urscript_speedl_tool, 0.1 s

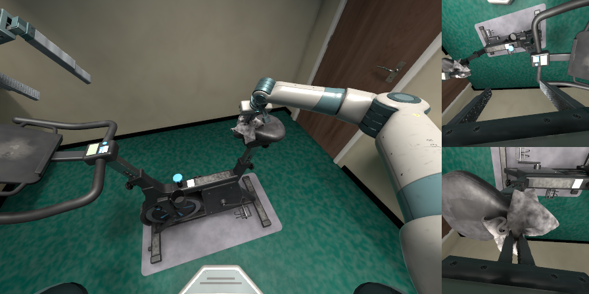R 136 507 652, -8 88 47, -99 -1 -16, 10. L -395 183 373, 12 88 45, -96 22 -18, 128. Base. Head 0 47. Camera 1508, 0 73 68, 100 0 0

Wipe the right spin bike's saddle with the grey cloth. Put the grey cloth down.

speedl(in_tool([-0.112, -0.117, 0.071, 0.08, -0.06, 0.10]), a=5) # right
rq_move(244) # right
speedl(in_tool([0.003, 0.004, -0.003, 0.00, 0.00, 0.00]), a=5) # left
rq_move(0) # left
set_base([0.000, 0.000, 0.00])
set_head([0.00, 0.00])
